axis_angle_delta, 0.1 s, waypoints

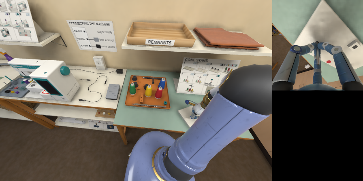R 344 -205 850, 2 -1 -100, 57 -82 2, 0, tips 0 -9 145, 7 4 146, -7 3 146. Base. Camera 16 160 1470, 64 7 -77, 11 -99 0

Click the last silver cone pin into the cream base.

position: 0.0 0.0 0.3; rotation: 0.58 0.69 -0.43 0.1; gripper: 0.1; thumb: 0.0 1.0 -0.5; index: -1.4 -0.8 -0.9; middle: 1.4 -0.9 -1.0
base: 0.0 0.0 0.0
